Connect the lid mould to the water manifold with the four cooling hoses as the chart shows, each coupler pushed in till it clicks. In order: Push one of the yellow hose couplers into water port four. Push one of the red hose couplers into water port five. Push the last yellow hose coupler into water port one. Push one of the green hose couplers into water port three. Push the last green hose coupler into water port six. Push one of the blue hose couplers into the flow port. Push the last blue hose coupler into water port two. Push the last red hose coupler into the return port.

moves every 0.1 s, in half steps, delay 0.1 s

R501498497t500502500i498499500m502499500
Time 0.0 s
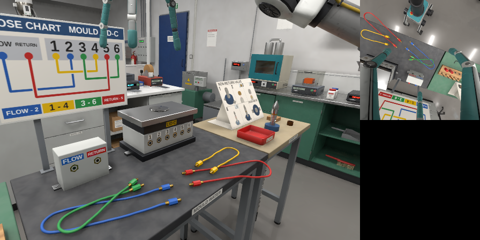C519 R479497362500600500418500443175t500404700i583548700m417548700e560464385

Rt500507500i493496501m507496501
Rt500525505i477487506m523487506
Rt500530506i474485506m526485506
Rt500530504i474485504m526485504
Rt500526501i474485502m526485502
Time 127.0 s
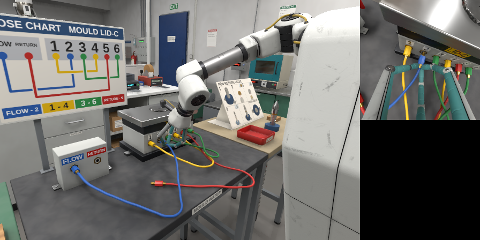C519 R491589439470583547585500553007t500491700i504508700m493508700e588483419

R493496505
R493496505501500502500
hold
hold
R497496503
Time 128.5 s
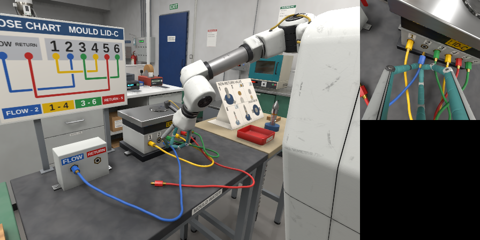C519 R495589435469583547585501553007t500491700i505508700m494508700e591483419

hold
R498498496
hold
R499498498
R494498502499498498500
R490498506
R484500513499496498500
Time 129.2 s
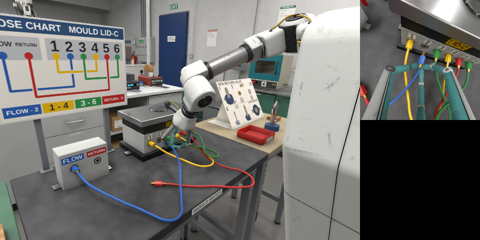C519 R495589436470583547585501553007t500491700i504508700m494508700e591483419

R482500514499496498500
R485500515499496498500e491498499
R486498512e491498499
R488496512
R489496509
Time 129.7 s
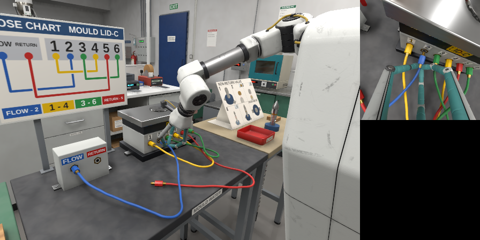C519 R492590439470584546583500555006t500491700i505508700m494508700e589483419

R490498508
hold
hold
R494496502
hold
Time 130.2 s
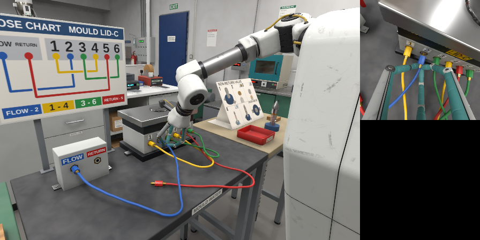C519 R491590440470584545583500555007t500491700i504508700m494508700e588483419

hold
R492496506
R488496512
R485494515
R483494518
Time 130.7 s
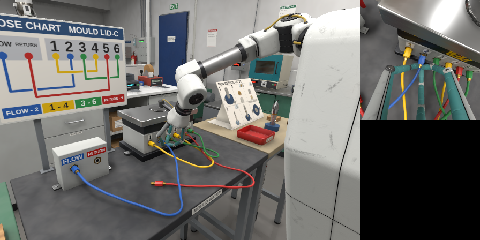C519 R490590441470584545583500555007t500491700i504508700m493509700e587483419

R481492521
R478492526
R477492529t500503500i504492500
R480492530503500503500t500503500i505489500
R484496524i505489500
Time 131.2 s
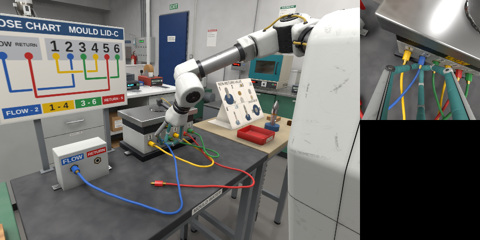C519 R488589442470585545583500556007t500491700i502509699m492509700e586484419

hold
R486496519
R490498513
R496500506
R500500500
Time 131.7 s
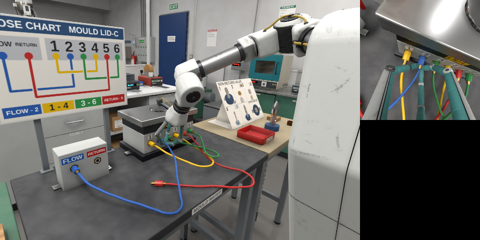C519 R489589442470584545583500556007t500491700i503509699m492509700e586484419

R502502495
R503502492i504491500
Ri505488500
Ri504488499
Rt500505499i503487499
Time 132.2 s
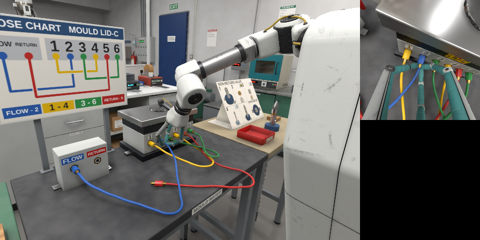C519 R489590442469583546583500556006t500489701i505507700m494507700e587484419

Ri501487498
Rt500505499i500486497
hold
Rt500494499i500495500
R498498494t500495498i500493500
Rt500495498i500492500
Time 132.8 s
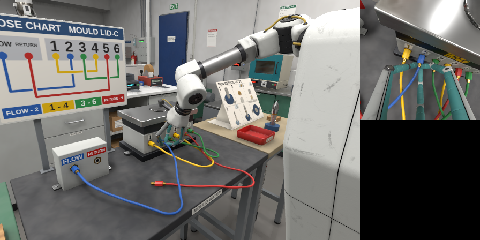C519 R490590442470583546583500555007t500485701i505505700m494505700e587484419

Rt500492499i500490499
Rt500488501i500489498m501499500
Rt500487501i500489497
Rt500492501i500489497
Ri500489497
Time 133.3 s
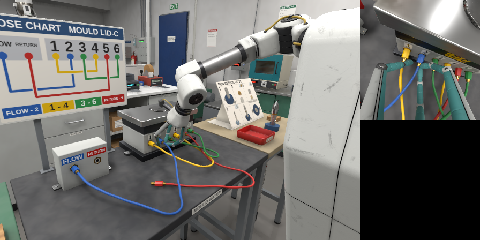C519 R490590442470583546583500555016t500471701i506503700m494504700e587484419

Ri500490497
hold
Ri500491498
Ri499492499
Ri499493500
Ri499493501
Ri499494501
R495490493
R496484491i499494499
R497472482500494500500i499494498e514484497
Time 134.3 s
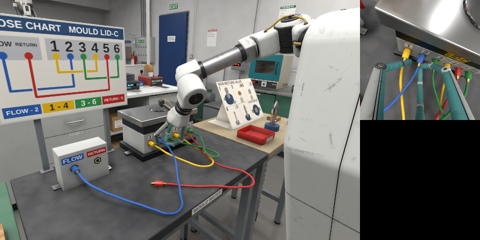C519 R490590442470583546583500555018t500467701i505503701m494504700e587483419

R500464468500486500500i501494497e524478495
R503460445500474500500i503496497e541476494
R510464424499464498500t500501500i502501498e552480494
R513474406499450498500t500502500i500504501e558486493
R515484390497440499500t500503499i498504502e560492493
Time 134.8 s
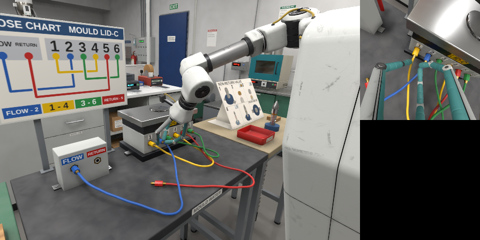C519 R490583434465584542576500565018t500468701i507499698m494504700e592479418

R516494377497432499500e565502495
R515500375497430499500e565526499
R512508382499434498500e551534503
R510518398499442498500
R507532422499456498500
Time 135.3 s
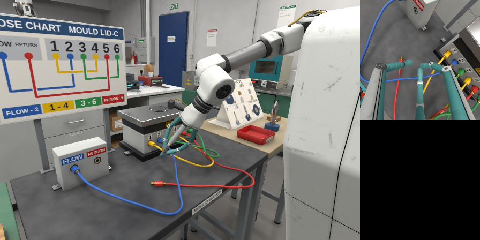C519 R493583406450584519534499594016t500471700i506503700m494504700e603480417

R504544442497468499500
R503552464497482499500
R501552482
R501542491500496500500
R498528496
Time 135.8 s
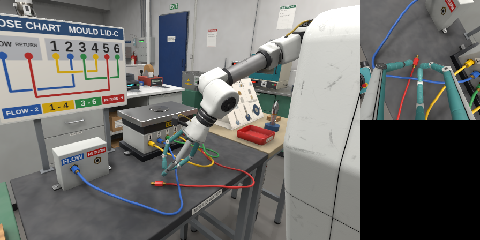C519 R494592396448585509516500599016t500471700i506503700m494504700e603486419

R498516496
hold
hold
hold
R501504497
R501512497500502500500e498502501
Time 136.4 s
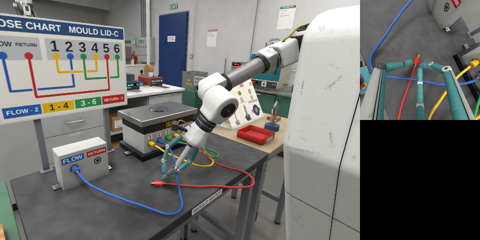C519 R494595396448585508516500599016t500471700i506503700m494504700e602489419

R501522497e492510501
R499528498e493516503
R499532498
R501530497
R500524496
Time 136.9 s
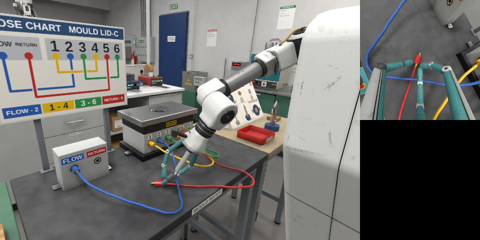C519 R494601397448585509516500599016t500471700i506503700m495504700e601491420

R500518496
hold
hold
hold
Rt500511500
Rt500508501
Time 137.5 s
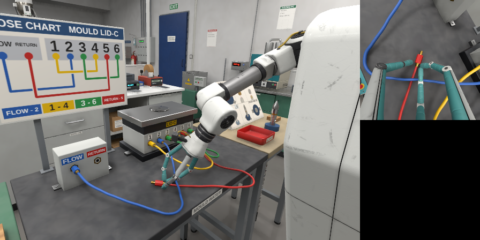C519 R494604396448585509516500599016t500471700i507503700m496505699e600494420

Rt500508501
Rt500509500
Rt500510499
Rt500511499
Rt500512498i498498498
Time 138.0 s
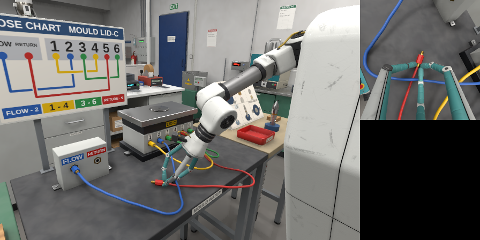C519 R494604396448585509516500599008t500483701i507504700m496505699e600494420

Rt500513497i497495497
Rt500516495i496491496
Rt500517494i495486496
Rt500517494i493482495
Rt500517494m497494500
